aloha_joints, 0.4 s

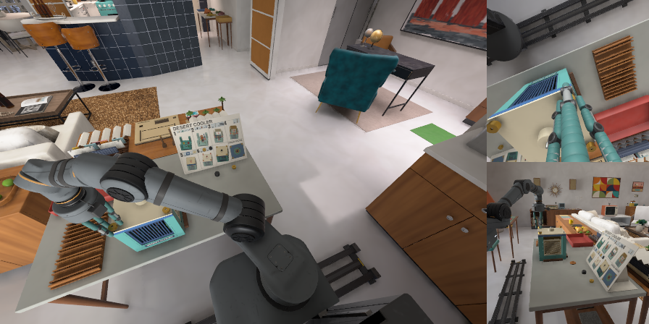R joints -21 -41 53 52 -26 89 -165, 429 487 242, -1 0 -100, -35 94 1, 36. Torso joints 822. Base. Camera 13 139 874, 62 -25 -74, -37 -93 0
[-0.368, -0.719, 0.926, 0.905, -0.449, 1.561, -2.872, 0.28, 0.822, 0.000, 0.000, 0.000]

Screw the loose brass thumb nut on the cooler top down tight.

[-0.362, -0.725, 0.924, 0.908, -0.447, 1.556, -2.563, 0.00, 0.822, 0.000, 0.000, 0.000]
